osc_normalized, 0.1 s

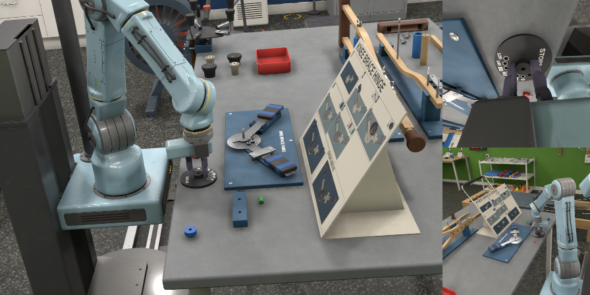R 324 -259 819, 0 0 -100, -98 -18 0, 22. Base. Camera 447 -1483 1527, -5 88 -47, 100 1 -9

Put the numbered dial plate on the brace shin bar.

[0.000, 0.001, 0.017, 0.000, 0.000, 0.000, 0.58, 0.000, 0.000, 0.000]
